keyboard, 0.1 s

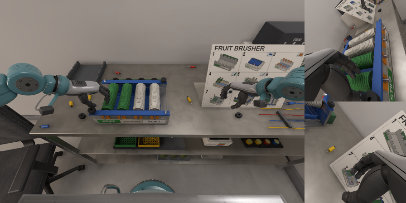R 339 405 321, 0 100 0, -29 0 96, 42, tips 15 18 124, 24 76 125, 6 75 125. L -216 384 298, 10 99 7, -81 12 -57, 36, tips 8 -21 123, 23 -72 126, 6 -73 125. Base. Head 0 52. Camera 1359, 0 78 62, 100 0 0

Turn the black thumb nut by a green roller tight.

R> x1 L> a1 s7 x3 thumb 1 0 0
